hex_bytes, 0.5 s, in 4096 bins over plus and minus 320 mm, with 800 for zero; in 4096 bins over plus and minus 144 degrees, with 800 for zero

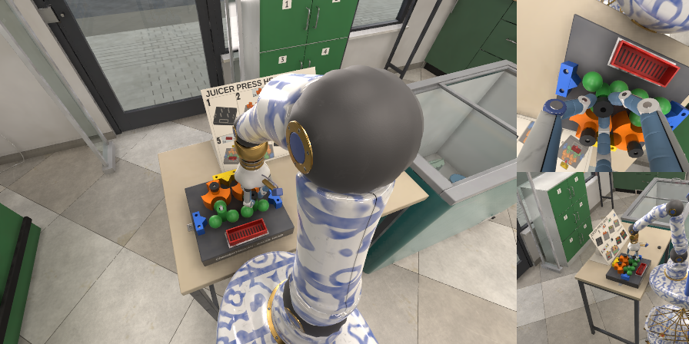R -15 580 380, 0 100 0, -98 0 -22, 22, tips 0 -19 146, 18 7 145, -16 11 146. Base. Head -21 51. Camera 693, 0 78 63, 100 0 0

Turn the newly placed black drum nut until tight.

804802804803804B93F2F80081A7F17E77FB7EB80B7E77EB800800800800800
